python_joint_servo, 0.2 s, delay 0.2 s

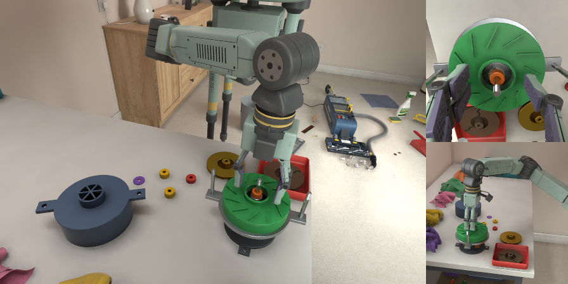R joints 29 112 -83 86 -68 98 -118, 738 163 129, 0 0 -100, -3 -100 0, 69. Torso joints 513. Base. Camera 1104 176 489, -77 -23 -59, -32 95 4
arm.servo_j([0.501, 1.961, -1.449, 1.502, -1.186, 1.711, -2.057])
arm.gripper.move(0.069)
torso.move(0.513)
base.move(0.000, 0.000, 0.000)

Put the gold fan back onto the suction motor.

arm.servo_j([0.531, 2.027, -1.373, 1.482, -1.123, 1.788, -2.062])
arm.gripper.move(0.038)
